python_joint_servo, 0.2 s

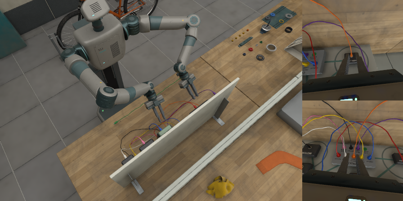R joints 100 2 -123 106 -133 76 -54, 663 38 1018, 70 -6 -71, 10 99 1, 26. L joints 88 61 -116 119 -156 57 -87, 663 364 986, 71 6 -70, -10 99 -1, 26. Torso joints 819. Base. Camera 1092 -350 2341, -39 28 -88, 61 79 -3
right.servo_j([1.749, 0.035, -2.153, 1.848, -2.321, 1.324, -0.941])
right.gripper.move(0.026)
left.servo_j([1.537, 1.062, -2.023, 2.078, -2.722, 1.003, -1.520])
left.gripper.move(0.026)
torso.move(0.819)
base.move(0.000, 0.000, 0.000)

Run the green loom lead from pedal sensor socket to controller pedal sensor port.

right.servo_j([1.736, -0.017, -2.115, 1.928, -2.202, 1.547, -0.733])
left.servo_j([1.509, 1.082, -2.019, 2.266, -2.759, 1.295, -1.316])
